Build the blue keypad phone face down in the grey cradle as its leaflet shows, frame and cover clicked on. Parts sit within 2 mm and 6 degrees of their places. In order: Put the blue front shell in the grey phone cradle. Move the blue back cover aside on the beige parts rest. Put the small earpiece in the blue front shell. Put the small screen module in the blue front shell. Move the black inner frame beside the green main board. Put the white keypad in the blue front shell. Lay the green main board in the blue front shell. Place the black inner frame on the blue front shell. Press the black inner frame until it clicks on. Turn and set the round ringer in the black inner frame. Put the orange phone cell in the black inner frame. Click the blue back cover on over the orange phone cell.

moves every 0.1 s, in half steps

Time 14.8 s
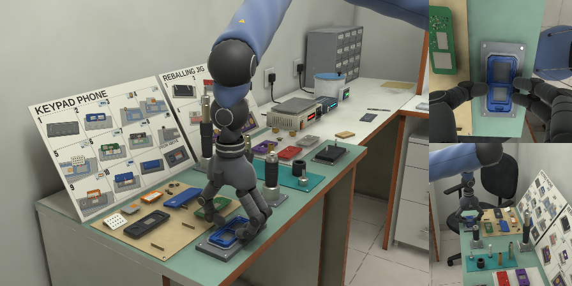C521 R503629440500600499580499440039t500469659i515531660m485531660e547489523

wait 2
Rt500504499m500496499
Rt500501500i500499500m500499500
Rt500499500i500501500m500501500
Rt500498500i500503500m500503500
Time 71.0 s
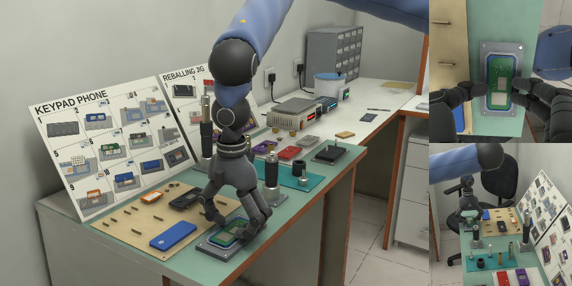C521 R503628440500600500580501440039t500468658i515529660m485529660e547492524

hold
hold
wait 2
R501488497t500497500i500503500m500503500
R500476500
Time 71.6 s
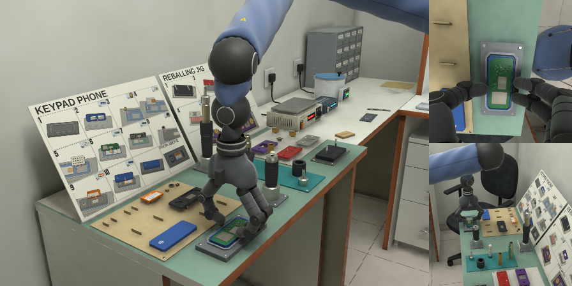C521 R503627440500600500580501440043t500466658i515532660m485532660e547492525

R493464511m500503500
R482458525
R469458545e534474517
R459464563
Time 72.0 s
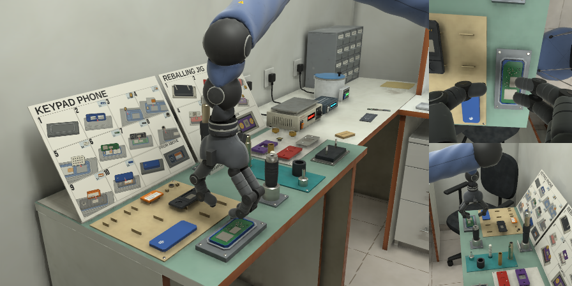C521 R498619448500600500580501440046t500465658i515534660m485534660e553487527

R453474573
R450484580
R448494581502502499500e520504518
R449502578e512504512
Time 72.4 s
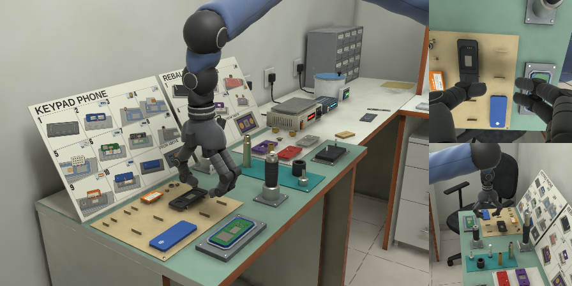C521 R486616465501600500579500439046t500465658i515534660m485534660e559486532

R451508574e510510513
R456516569e505518511
R468524555
R478528537
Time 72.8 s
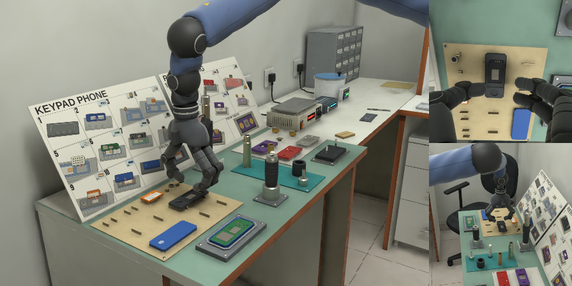C521 R478621480501600500579499439046t500465658i515534660m485534660e560489534

R487526517
R495518503
R501508497
hold
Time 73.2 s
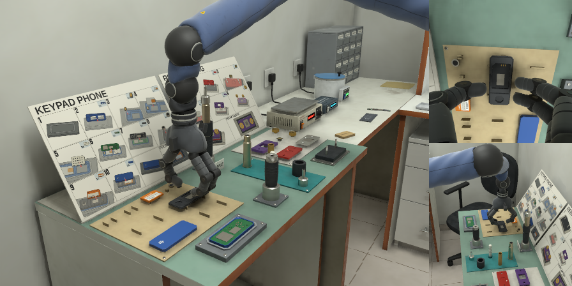C521 R477625481500600501579500439046t500465658i515534660m485534660e559492534

hold
R501506497
R501516497
R501520497500498500500
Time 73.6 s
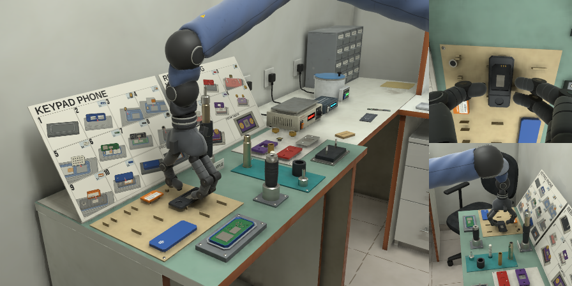C521 R477627481500600501579500439046t500465658i515534660m485534660e558493534

R501518497
R502514499
R502508499
hold
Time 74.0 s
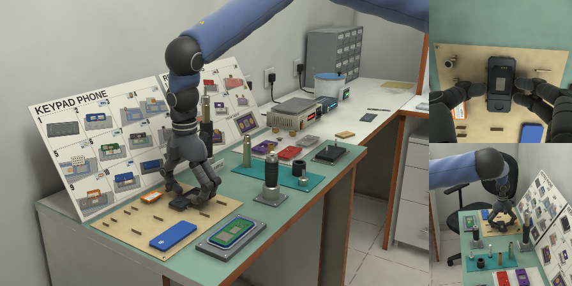C521 R477631481500600500580500440046t500465658i515534660m485534660e558495535

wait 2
Rt500504501i500495500m500495500
hold
Rt500503500i500495500m500495500
Rt500506500i500495500m500495500
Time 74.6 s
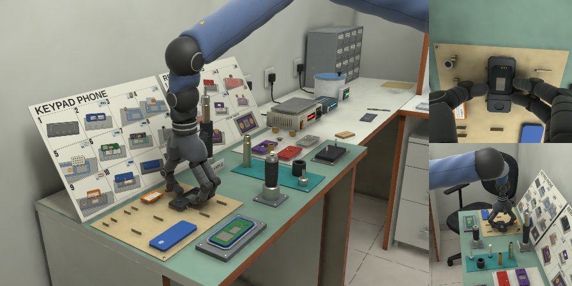C521 R477631481500600501580500440040t500468659i515530660m485530660e558495535

Rt500501500i500499500m500499500
Rt500503499i500498499m500498499
Rt500502498i500498498
R501498497t500503498i500497499m500497499
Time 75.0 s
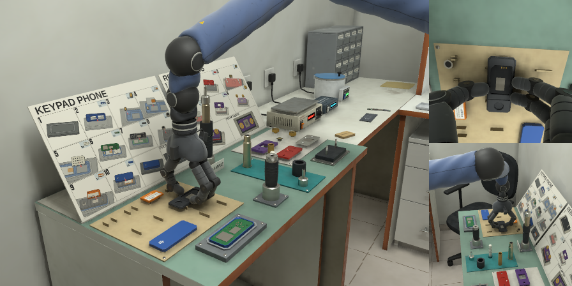C521 R477630481500600500580500440037t500469659i515529660m485528660e558496535

hold
hold
R501490497
R502480496
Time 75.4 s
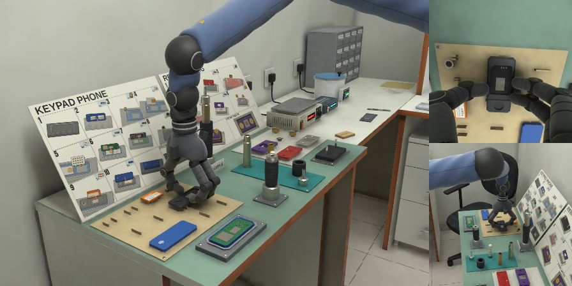C521 R477629481500600501580500440037t500469659i515528660m485528660e558495535

R508466486e505480497
R517458473e507474496
R529454452e507476496
R543460432e504478495
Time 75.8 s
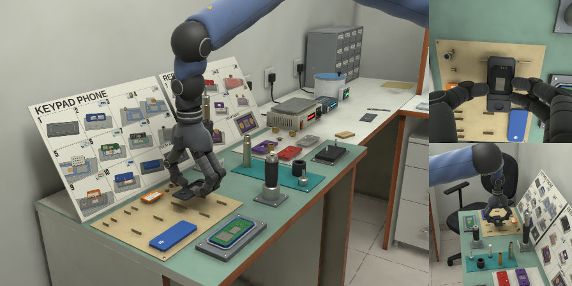C521 R481621474500600501580501440037t500469659i515528660m485528660e560490534

R552472417e494484490
R556482407e488488488
R559494405499498498500e482496485
R558504406e473506483
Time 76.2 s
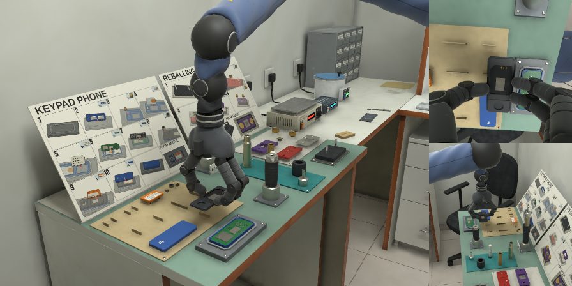C521 R492618457499600501580501440037t500469659i515528660m485528660e557486530

R553514414e468514482
R547524427e466522483
R533530447e472526489
R519534470497500499500e482526494
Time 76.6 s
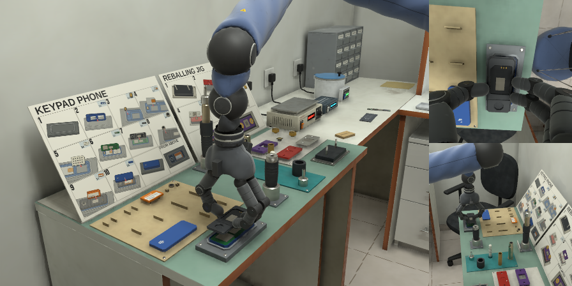C521 R502625441500600501580500440037t500469659i515528660m485528660e549489525

R509526488e493524504
R502512496e499516505
R501504497
hold
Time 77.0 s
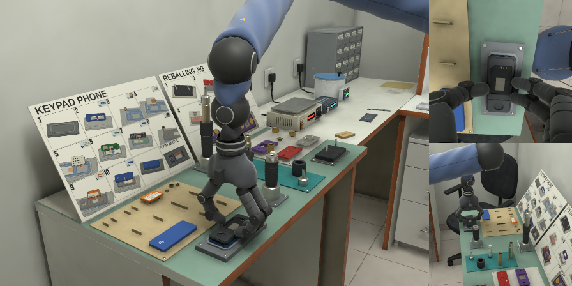C521 R503628440500600499580500440037t500469659i515528660m485528660e547492525

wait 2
R502500499
R502502499
R501502497
R501500497
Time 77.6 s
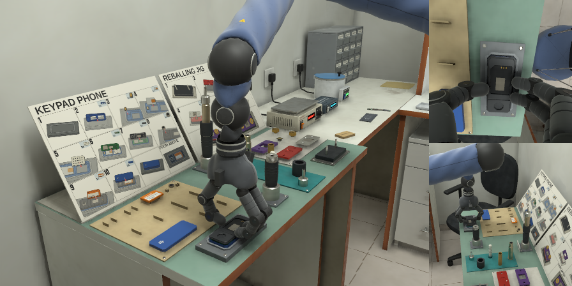C521 R503628440500600499580500440037t500469659i515528660m485528660e547493525

hold
hold
Rt500501500i500499500m500499500
Rt500499500i500499500m500499500
Rt500498500i500502500m500502500
Rt500497500i500503500m500503500
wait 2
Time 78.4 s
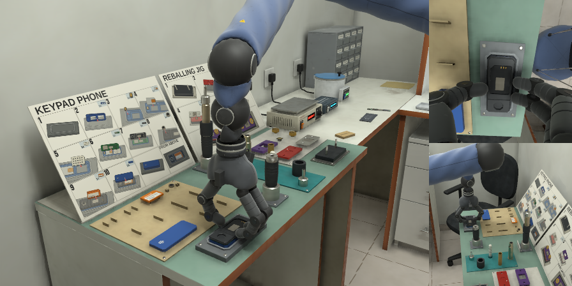C521 R503629440500600499580500440041t500466659i515530660m485530660e547493525

Rt500501500i500501500m500501500
Rt500501500
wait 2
R501494497
R499488498502500499500
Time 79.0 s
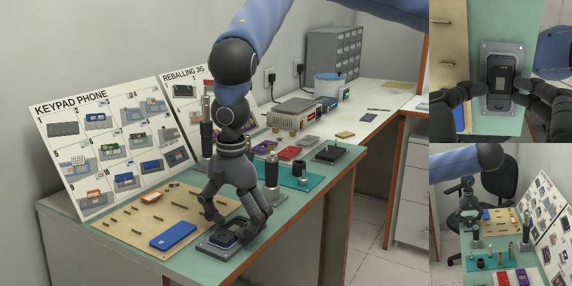C521 R503628440500600499580500440042t500467659i515531661m485531661e547493525

R499486498503500501500
R501488497
R501492497
hold
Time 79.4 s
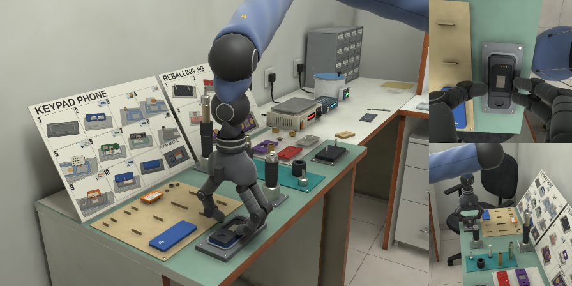C521 R503626440500600500580501440042t500467659i515531661m485531661e547491525

Rt500505500i500495500m500495500
Rt500506500
Ri500494500m500494500
Rt500503500i500496500
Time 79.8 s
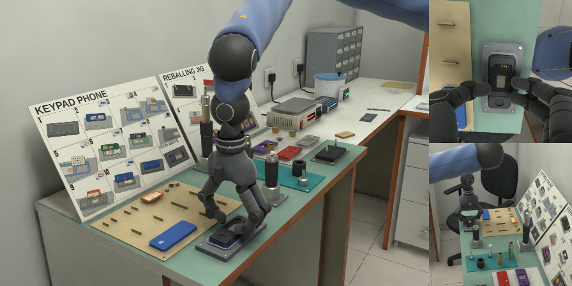C521 R503626440500600500580500440031t500472659i515526660m485526660e547491525

Rt500502500
Rt500500499i500497499m500497499
Rt500501500i500499500m500499500
Rt500501499i500497499m500497499
Rt500501500i500501500m500501500
R501502497i500501500m500501500
R502506499m500501500
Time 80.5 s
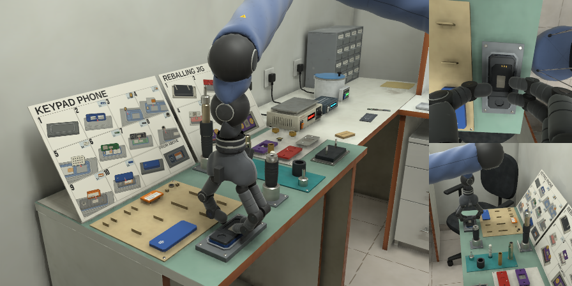C521 R503627440500600500580500440027t500474658i515524660m485524660e547491524

R502510499
R501510497
R501510497
R501514497
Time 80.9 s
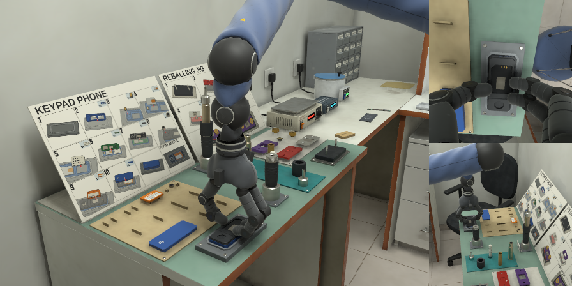C521 R503628440500600500580501440027t500474658i515524659m485524659e547492525

R501516497t500500501
R501518497m500501502
Rt500501501m500501502
Rt500503500i500499501m500499501
Rt500505499i500497500m500497500
Rt500505499i500496500
R502512499
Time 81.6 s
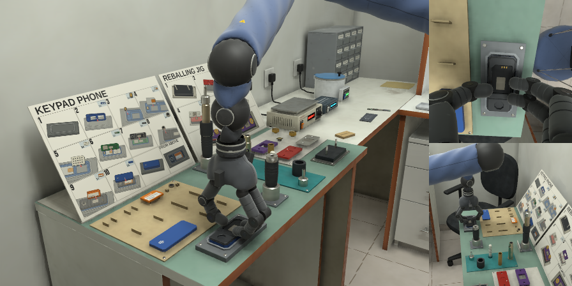C521 R503629440500600500580500440025t500476656i515523657m485523657e547493525

R502494499502504499500i500497501
R498474501502510499500
R489458513500520500500t500496503i500503502m500502502e523476511
R481452530497528499500t500500503i500498502m500499502e536474520
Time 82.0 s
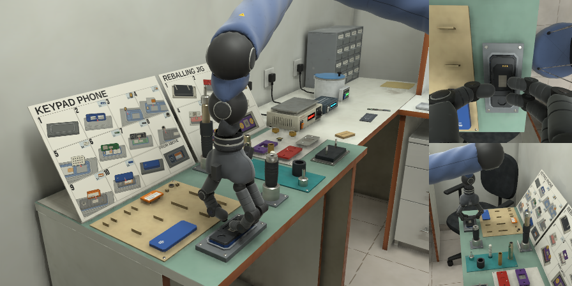C521 R501624441500600500575500434020t500479656i515521659m485521658e549490526

R469456549497532499500t500502502m500497502
R456464567499532498500t500500501i500500501m500501500
R446472577499534498500t500504498i500498499m500497499
R443478584499534498500t500499500i500499500m500499500e533504527
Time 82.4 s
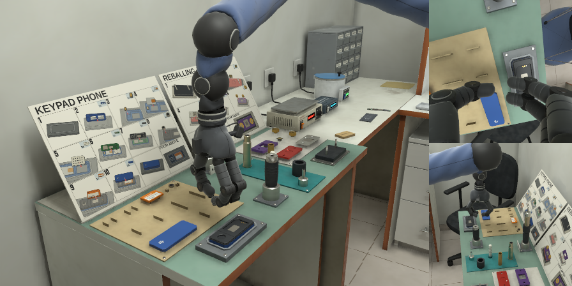C521 R492616456501600498556498417019t500479658i515521660m485521660e558488532

R443484584499532498500t500503498i500496498m500496499e528504523
R443490584500532500500t500505497i500494497m500495498e520510518
R443494584500532500500t500508496i500493497m500494497e515516517
R446498584500532500500t500505498i500496498m500496498e508520514
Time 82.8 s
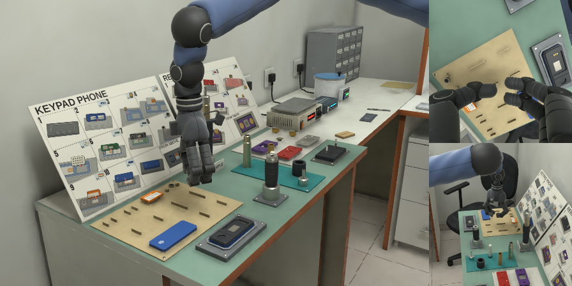C521 R480614475502600496534495406009t500484655i515515658m485516658e562490536

R444504585500534500500t500496503i500503502m500503502e505522511
R445510583498534501500i500505503m500504503e498526508
R447516579499532503500e494528506
R452520571501532502500
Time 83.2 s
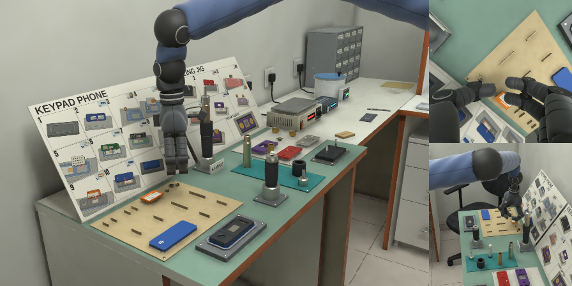C521 R467617494501600493510493401014t500481658i515518660m485518660e563494538

R462526556500532500500
R473530540500530500500
R486526520501522502500
R496518505501514502500
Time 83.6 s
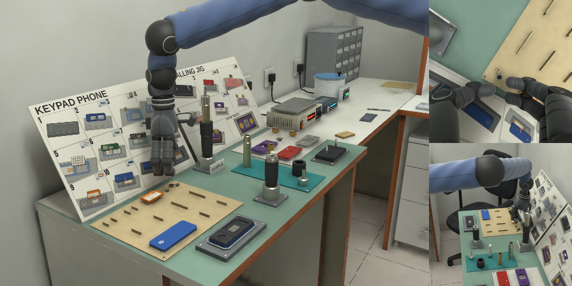C521 R461623504500600492488492401015t500480658i515518660m485518660e561501538

R501508497
R502500496501502502500
hold
R501498497
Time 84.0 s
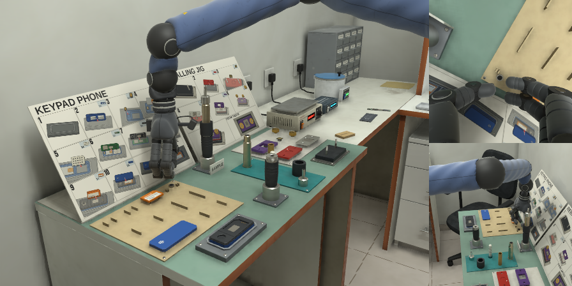C521 R461624503499600492485492401015t500480658i515518660m485518660e561502539

hold
hold
R501510497t500501500
R502522499t500503499i500498499m500498499
